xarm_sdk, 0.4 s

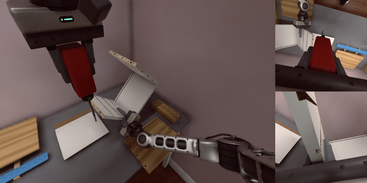R 558 14 896, 86 51 -1, 36 -60 71, 15. L 370 71 1231, 14 8 -99, -50 86 0, 42. Base. Head -10 38. Camera 127 -15 1353, 78 -14 -61, -17 -99 0
right.set_servo_cartesian([557.9, 14.1, 895.7, 90.9, -44.5, 119.7])
right.set_gripper_position(114)
left.set_servo_cartesian([370.3, 70.7, 1231.1, -179.8, 9.5, -149.7])
left.set_gripper_position(323)
base.move(0.0, 0.0, 0.0)
head.move(-9.8, 37.6)

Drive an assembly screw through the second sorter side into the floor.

right.set_servo_cartesian([546.0, 33.2, 889.0, 88.5, -58.9, 121.8])
right.set_gripper_position(0)
left.set_servo_cartesian([368.9, 70.8, 1232.6, -179.7, 9.6, -149.7])
left.set_gripper_position(245)
